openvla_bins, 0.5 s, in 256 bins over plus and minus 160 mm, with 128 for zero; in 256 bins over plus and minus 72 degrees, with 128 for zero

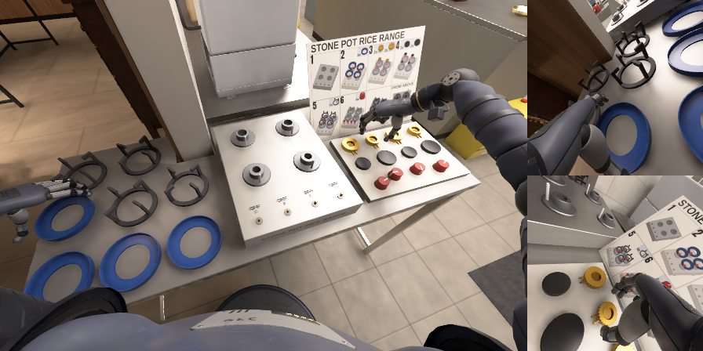R 366 -137 675, 0 58 81, -85 -43 31, 60, tips 15 10 124, 24 85 126, 6 85 125, -10 40 66, -21 39 60. L -535 108 539, 0 58 82, -61 65 -46, 96, tips 15 35 107, 21 -129 108, 4 -129 109, -13 -130 105, -31 -124 84. Base. Camera 525, 0 -58 -82

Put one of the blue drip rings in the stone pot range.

128 128 128 128 128 128 159 128 128 128 128 128 128 128 128 128 128 128 128 128 128 128 129 133 137 128 128 127 255 128 118 136 128 140 137 128 140 137 128 141 138 130 137 137 128 128 128
